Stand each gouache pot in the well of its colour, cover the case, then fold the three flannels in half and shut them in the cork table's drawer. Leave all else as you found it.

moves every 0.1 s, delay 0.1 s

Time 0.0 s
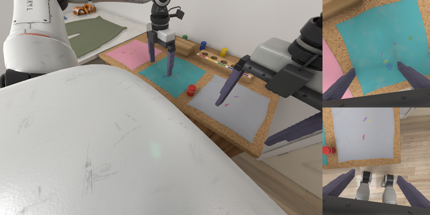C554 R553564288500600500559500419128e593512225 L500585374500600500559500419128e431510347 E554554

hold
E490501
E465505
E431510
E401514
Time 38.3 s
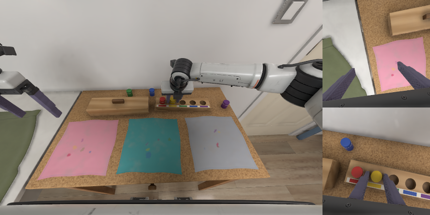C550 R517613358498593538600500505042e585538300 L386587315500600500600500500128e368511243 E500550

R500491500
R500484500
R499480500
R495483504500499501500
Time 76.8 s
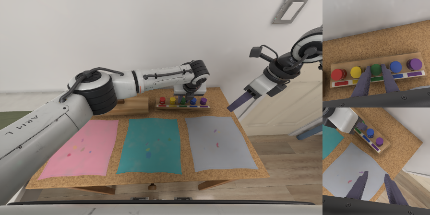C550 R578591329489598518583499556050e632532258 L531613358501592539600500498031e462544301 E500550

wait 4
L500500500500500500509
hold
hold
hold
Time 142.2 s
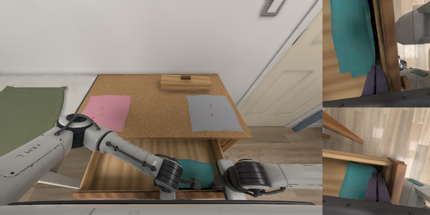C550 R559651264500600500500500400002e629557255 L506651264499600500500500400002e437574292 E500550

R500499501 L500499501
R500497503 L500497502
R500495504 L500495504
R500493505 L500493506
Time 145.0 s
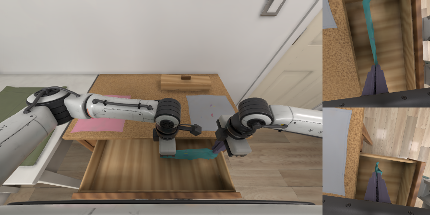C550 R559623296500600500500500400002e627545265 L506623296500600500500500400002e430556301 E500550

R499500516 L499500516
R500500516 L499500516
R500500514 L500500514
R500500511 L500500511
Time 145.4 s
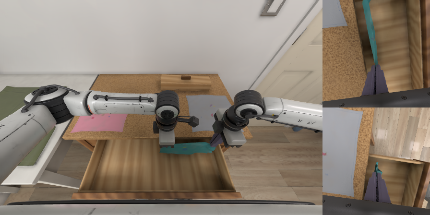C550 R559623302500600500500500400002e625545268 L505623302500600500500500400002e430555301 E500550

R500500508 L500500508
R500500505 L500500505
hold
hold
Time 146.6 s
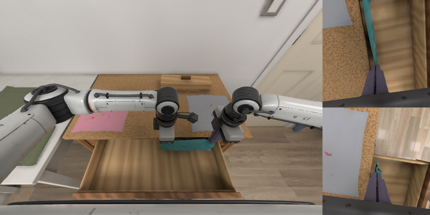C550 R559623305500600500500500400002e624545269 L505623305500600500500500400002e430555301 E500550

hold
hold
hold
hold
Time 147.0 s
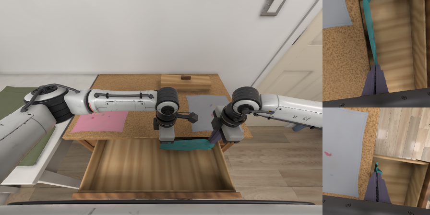C550 R559623305500600500500500400002e624545269 L505623305500600500500500400002e430555301 E500550

R501501500 L500501500
R501503500 L500503500
R500506499 L500506499
R500508498 L500508498
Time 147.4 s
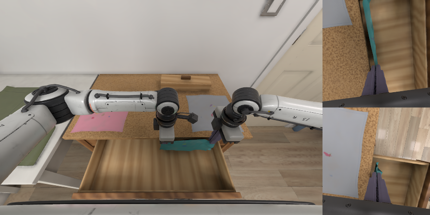C550 R559624304500600500500500400002e624546269 L506624304500600500500500400002e430555301 E500550

R500508497 L500508497
R500507495 L500507495
R500506491 L500506491
R501505488 L500505488e501501500
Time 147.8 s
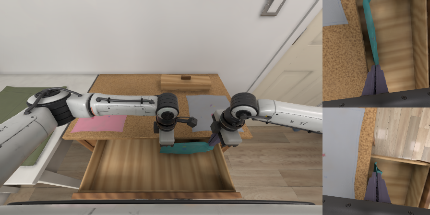C550 R559628302500600500500500400002e625547268 L506628302500600500500500400002e430557300 E500550

R501504486 L500505486
R500504485 L500505485
R500505486 L500505485
R500506486 L500505486
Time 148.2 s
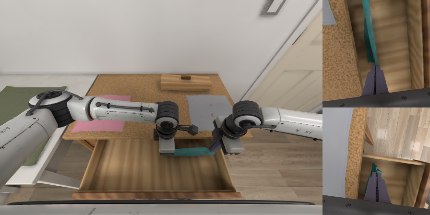C550 R559630296500600500500500400002e626548265 L506630296500600500500500400002e430558300 E500550

R500506487 L500506487
R500506488 L500506487
R500507488 L500506487
R500507487 L500507488
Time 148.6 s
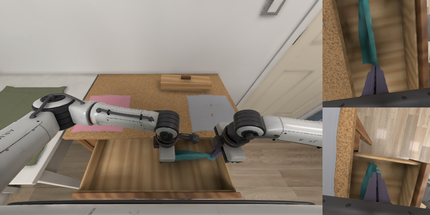C550 R559632290500600500500500400002e627549263 L506632290500600500500500400002e431561299 E500550

R501506488 L500507488
R501507489 L500507488
R500508489 L500508489
R500508489 L500508490
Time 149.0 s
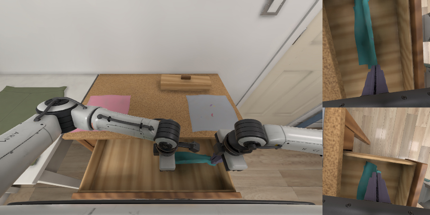C550 R559636285500600500500500400002e628550261 L506636285500600500500500400002e431563298 E500550

R500508489 L500509489
R500509490 L500509489
R500510490 L500509490
R501510491 L500510491
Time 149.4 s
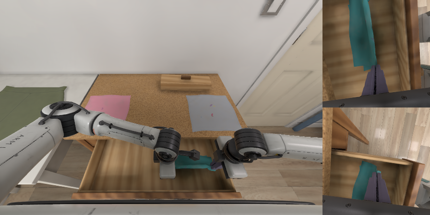C550 R559640280500600500500500400002e628552259 L506640280500600500500500400002e432566297 E500550

R501510491e500500499 L500510491
R500510491e500501499 L500510491
R500510491 L500511491
R500511491 L500511491
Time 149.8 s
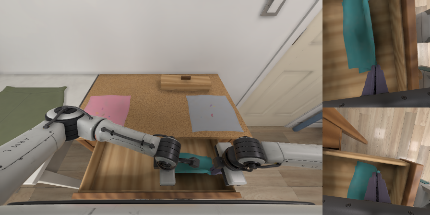C550 R559645276500600500500500400002e628554259 L506645276500600500500500400002e433570295 E500550

R500511492 L500511492
R500511492 L500511492
R500510491 L500510491
R500509491 L500509490
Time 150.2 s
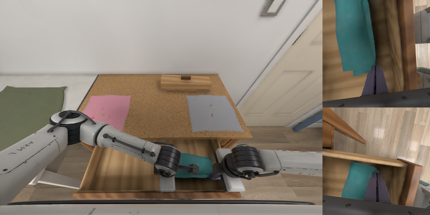C550 R559649272500600500500500400002e628556258 L506649273500600500500500400002e434573293 E500550

R500507490 L500508489
R500506489 L500506489
R501505490 L500504490
R501503492 L500503492
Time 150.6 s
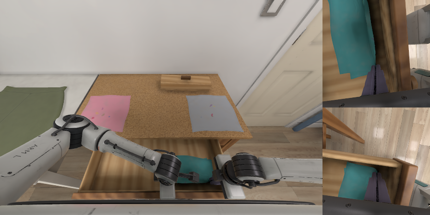C550 R559652268500600500500500400002e628558256 L506652268500600500500500400002e435575292 E500550

R500501494 L500502494
R500501496 L500501496
hold
hold
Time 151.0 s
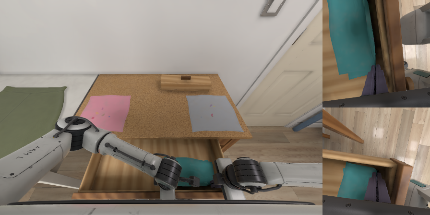C550 R559653266500600500500500400002e628558255 L506653266500600500500500400002e435576291 E500550

hold
L500500501500499501510
L500500502
L500500503
L500500503499500500516
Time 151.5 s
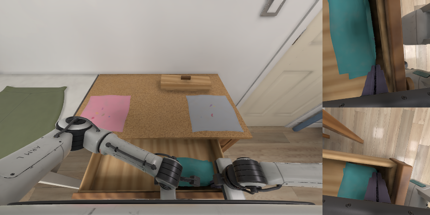C550 R559653266500600500500500400002e628558255 L506653267499600500501500400008e436576292 E500550

L500500503
L500499502500500500500
hold
hold
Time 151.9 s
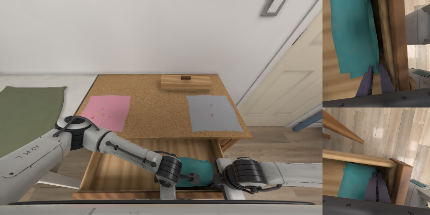C550 R559653266500600500500500400002e628558255 L506652268499600500501500400018e435576292 E500550

L500500500
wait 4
L500498500
L500495500e501495504
L500490500
L500487500
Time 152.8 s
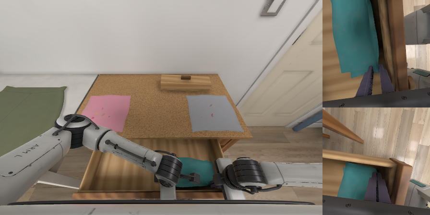C550 R559652266500600500500500400002e629558255 L506650268500600500501500400018e436574293 E500550

L500486501
L500489502500501499492
L501494507
L503499513500500500492
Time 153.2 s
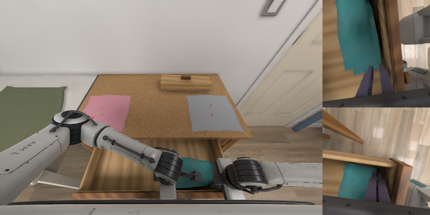C550 R559652266500600500500500400002e629558255 L506645269501600500500500400012e435572294 E500550

L505501518500500500495
L505503519500500500500
L503506514
L501509508501500500496
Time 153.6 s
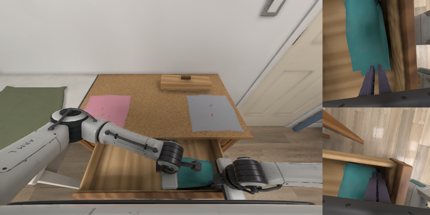C550 R559652266500600500500500400002e629558255 L508647276500600500500500400010e435570295 E500550

L500511504
L500512502500500500497
L500510501
L500506500
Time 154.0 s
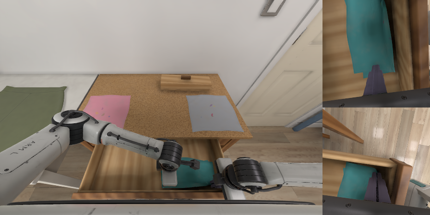C550 R559652266500600500500500400002e629558255 L508651278500600500500500400000e435572294 E500550

hold
L500501500
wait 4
L500501500
hold
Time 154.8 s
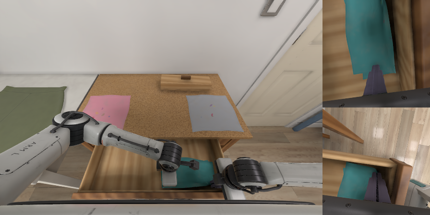C550 R559652266500600500500500400002e629558255 L508652278500600500500500400000e435573294 E500550

hold
hold
L500501500
L500502500
L500502499
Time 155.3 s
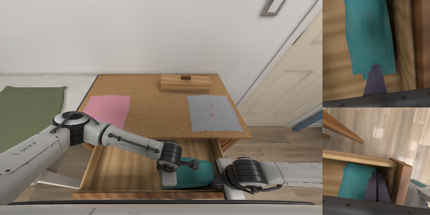C550 R559652266500600500500500400002e629558255 L508653278500600500500500400000e435573294 E500550

L500502497500499500500
L499501496500497500500
L499501495500497500500
L499502495500497500500
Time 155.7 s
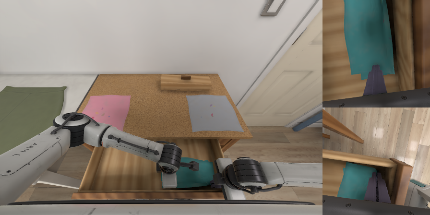C550 R559652266500600500500500400002e629558255 L508653276500600500503500400000e435574293 E500550

L499502495500497500500
L499501495500497500500
L498501495500497500500
L498502495500497500500
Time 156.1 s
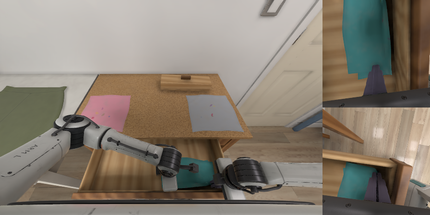C550 R559652266500600500500500400002e629558255 L507654274500600500508500400000e435575292 E500550

L499502495500497500500
L499502495500497500500
L499503496
hold
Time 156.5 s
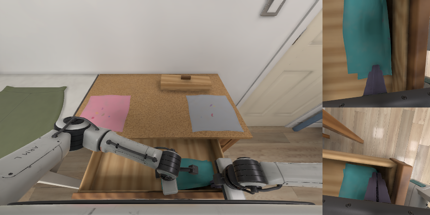C550 R559652266500600500500500400002e629558255 L507654272500600501511501401000e435576291 E500550

hold
R500500501500500500510
R500500502
R500500503
R500499503500501500516
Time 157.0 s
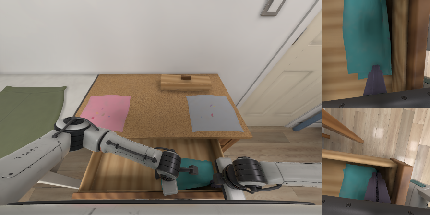C550 R559653267500600500500500400012e628558256 L507654272500600501511501401000e435576291 E500550

R500499503
hold
R500500501
hold
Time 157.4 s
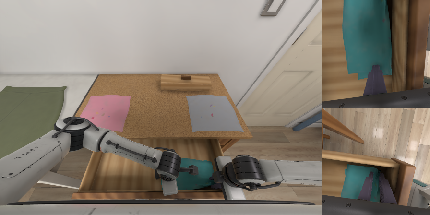C550 R559652268500600500499500400018e628558256 L507654272500600501511501401000e435576291 E500550

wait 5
R500499500 L499501499
R500498500 L499499499
R501495501 L499495500
R500492501499499500500 L500490501499501500510
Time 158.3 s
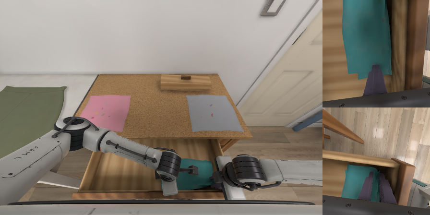C550 R559651268500600500499500400018e629557256 L506653272500600500511500401000e434576291 E500550

R500488501 L500485501499502500508
R500485503 L500482501500502500512
R500483504 L499480502500502501500
R499481506500500501506 L499478503500503501515
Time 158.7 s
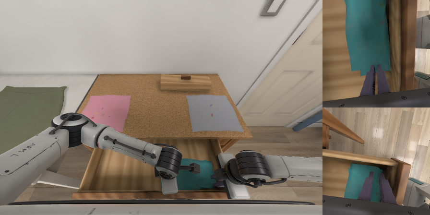C550 R559645269500600499500499400018e630554256 L506646272500600500509500400006e434573294 E500550

R498479512 L496477507500504500500
R495477519500500500512 L493476512500505500510
R492476522e493491518 L490477516500505500500
R491476523500500500506 L489476518500504500506
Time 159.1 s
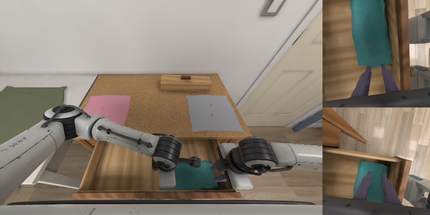C550 R557635276499600499500499400030e629551259 L504635277500600500501500400031e431566297 E500550

R488475522 L486474518
R484474520500499502506 L482473517500500500506
R480472518500499504500 L478472517
R476471517500500505505 L476471517500500500505
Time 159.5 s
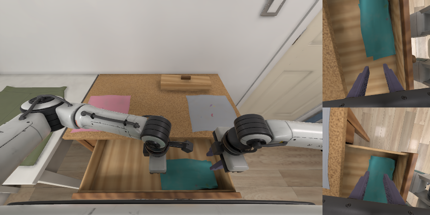C550 R550623285496600499501499400042e625547267 L496623285500600500500500400043e422558298 E500550

R473472518500500506500 L473472517
R470475518500500507500 L471475517
R469480518500500507500 L470480518
R469485518500500506500 L470485518
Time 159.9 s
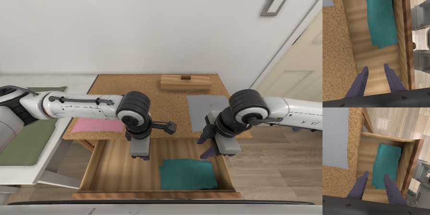C550 R538612293487599499501499400047e620546275 L483612293501600500500500400048e408551295 E500550

R470491519500500506500 L471492519
R470496520500500505503 L471497519500500501503
R469499520500500505500e480501518 L470499520e475491486
R468499521501500505500 L468500521
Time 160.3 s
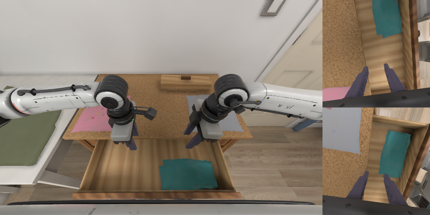C550 R524609302479598499501499400049e611546284 L470610301500600500500500400048e396547289 E500550

R467499521501500505500 L467501522
R465499522500500505500 L467500522
R464500523500500505500 L465500523
R464500523501500505500 L465500523
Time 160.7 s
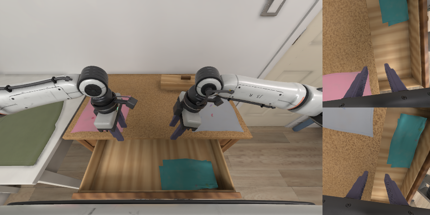C550 R509609312472596498501499400050e600548292 L455610311500600500500500400051e386545282 E500550

R463499523501500505500 L465501523
R463499523501500505500 L465500523
R463499523500500505500 L464500523
R463499522500500505500 L464500523
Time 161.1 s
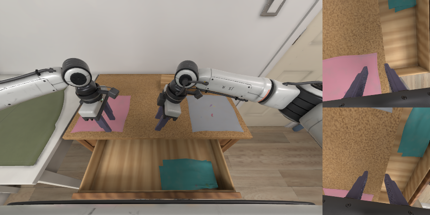C550 R492609322466594498502499400050e587550298 L440610321500600500500500400051e381543275 E500550

R464499522501500505500 L465500522
R465500521501500505500 L466500522
R465499521501501504500 L467500522
R466499520501501504500 L468500521e497495497
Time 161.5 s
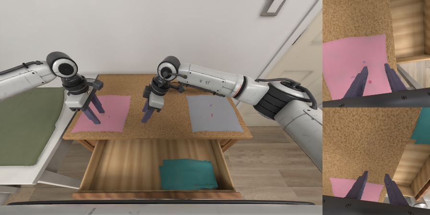C550 R477609331460591499501499400050e572551301 L425610331500600499500499400051e378543273 E500550

R468499520501500504500 L469500519
R470500519500500504500 L471500518
R472499517500500504500 L473500517
R474500516501500503500 L475500516
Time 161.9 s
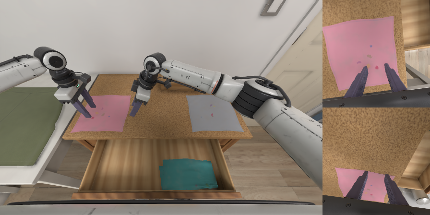C550 R463608340455589498502499400050e558551302 L412610339500600499500499400051e378541272 E500550

R476501515501501503500 L477502514
R478504514 L479505512
R481510512500500502500 L481510511
R483514511500500502500 L483514510
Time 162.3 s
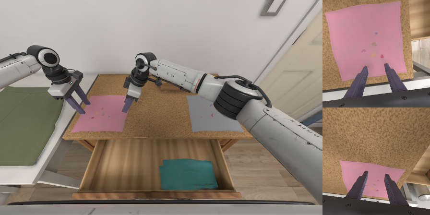C550 R454610346452588498502499400050e545551300 L402612345500600499500499400051e379542274 E500550

R487515509501501502500 L486514508
R490512506 L489512505
R494508504 L493509503
R496505503500500501500 L496505502
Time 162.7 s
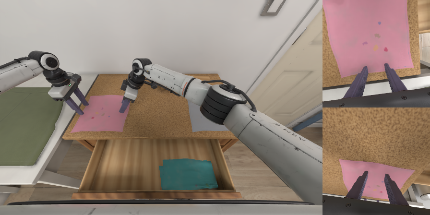C550 R449615349450587499501500400050e538552298 L397618348500600500500500400051e380544275 E500550

L499502501
hold
L500500500
R500500500
hold
